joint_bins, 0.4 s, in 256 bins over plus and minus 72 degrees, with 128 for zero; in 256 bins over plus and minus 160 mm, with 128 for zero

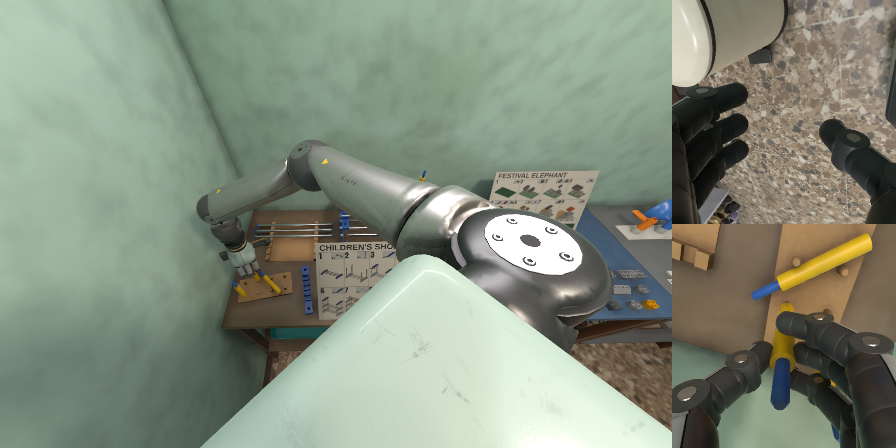R joints 80 8 -114 62 -62 3 -18, 585 -69 899, 0 1 -100, -97 26 0, 11, tips 0 -15 145, 23 4 144, 0 13 143, -23 5 145. L joints -8 12 -123 25 -12 -21 -108, -193 316 524, -32 25 -91, 50 -77 -39, 50, tips 0 34 145, 23 -33 147, 0 -33 147, -23 -33 147. Torso joints 896. Base. Head -41 52. Camera 110 -49 1616, 46 -41 -78, -66 -75 0

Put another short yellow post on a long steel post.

137 144 128 144 126 130 126 0 128 128 128 128 128 128 128 128 128 128 128 128 128 128 128 128 128 128 128 101 128 128 128 128 128 128 128 128 128 128 128 128 128 128 128 128 128 128
